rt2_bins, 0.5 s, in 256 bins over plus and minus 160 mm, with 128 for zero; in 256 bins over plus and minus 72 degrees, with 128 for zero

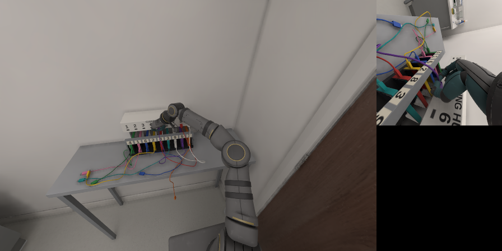R 620 192 1032, 51 -1 -86, 2 100 0, 0, tips 17 31 89, 16 42 90, 6 38 52. Base. Camera 22 140 1483, 79 -17 -59, -21 -98 0

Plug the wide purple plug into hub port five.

0 129 127 127 128 128 128 255 128 128 128 128 128 128 128 128 128 128 128 128
